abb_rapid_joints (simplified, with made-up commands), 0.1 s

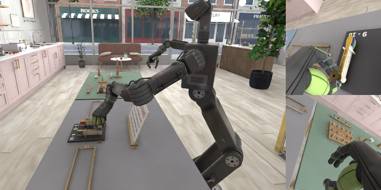R joints 67 87 -57 117 80 -63 21, 437 -373 266, 1 0 -100, 98 20 0, 33, tips 15 23 124, 24 70 126, 6 71 125, -10 40 66, -22 39 60. L joints 56 56 -75 100 36 -97 117, 472 384 62, 0 1 -100, -29 -96 -1, 15, tips 15 -33 123, 22 -63 125, 4 -62 124, -10 -41 62, -21 -40 55. Torso joints 462. Base. Camera -78 1172 561, 34 -88 -32, -93 -37 2
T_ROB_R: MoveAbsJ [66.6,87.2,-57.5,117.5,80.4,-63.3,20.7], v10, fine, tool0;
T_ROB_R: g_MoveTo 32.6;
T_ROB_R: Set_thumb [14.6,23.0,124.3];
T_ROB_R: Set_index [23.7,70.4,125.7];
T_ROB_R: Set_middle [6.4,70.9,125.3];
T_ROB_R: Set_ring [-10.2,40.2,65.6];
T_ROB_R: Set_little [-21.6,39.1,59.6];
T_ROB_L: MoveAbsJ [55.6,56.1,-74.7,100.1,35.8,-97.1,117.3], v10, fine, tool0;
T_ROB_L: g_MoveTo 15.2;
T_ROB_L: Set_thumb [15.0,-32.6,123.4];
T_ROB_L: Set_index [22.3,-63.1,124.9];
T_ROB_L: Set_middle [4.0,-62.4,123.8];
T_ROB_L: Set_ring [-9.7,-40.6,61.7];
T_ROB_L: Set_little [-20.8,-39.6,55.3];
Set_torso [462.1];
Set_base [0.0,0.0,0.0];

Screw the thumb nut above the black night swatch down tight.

T_ROB_R: Set_thumb [14.5,22.5,124.2];
T_ROB_R: Set_index [23.7,70.2,125.8];
T_ROB_R: Set_middle [6.3,70.3,125.4];
T_ROB_R: Set_ring [-10.2,40.2,65.7];
T_ROB_R: Set_little [-21.3,39.2,59.8];
T_ROB_L: MoveAbsJ [54.2,64.8,-76.7,107.1,31.6,-78.7,98.4], v400, fine, tool0;
T_ROB_L: g_MoveTo 0.6;
T_ROB_L: Set_thumb [17.5,-54.6,114.9];
T_ROB_L: Set_index [21.6,-49.2,120.4];
T_ROB_L: Set_middle [5.3,-53.5,120.4];
T_ROB_L: Set_ring [-9.7,-40.6,58.7];
T_ROB_L: Set_little [-20.6,-39.7,54.2];
Set_base [0.1,-0.1,0.0];
